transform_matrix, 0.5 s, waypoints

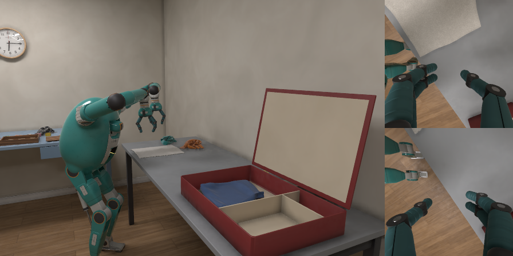R 402 -91 259, 8 1 -100, 99 9 8, 64, tips 0 -41 146, 12 40 147, -12 40 146. L 401 153 266, 9 1 -100, 99 9 9, 44, tips 0 31 146, 12 -30 147, -12 -30 147. Base. Camera 978 -1819 608, -16 97 -18, 99 16 0
right matrix: -0.087 0.993 0.080 0.402 0.996 0.086 0.007 -0.091 0.000 0.081 -0.997 0.259; gripper: 0.064; thumb: 0.000 -0.041 0.146; index: 0.012 0.040 0.147; middle: -0.012 0.040 0.146
left matrix: -0.090 0.992 0.089 0.401 0.996 0.090 0.009 0.153 0.001 0.090 -0.996 0.266; gripper: 0.044; thumb: 0.000 0.031 0.146; index: 0.012 -0.030 0.147; middle: -0.012 -0.030 0.147
base: 0.000 0.000 0.000

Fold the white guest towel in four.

right matrix: -0.087 0.993 0.081 0.402 0.996 0.086 0.006 -0.091 -0.001 0.081 -0.997 0.259; gripper: 0.065
left matrix: -0.090 0.992 0.090 0.401 0.996 0.090 0.009 0.153 0.001 0.090 -0.996 0.267; gripper: 0.045
base: -0.021 0.056 -0.032
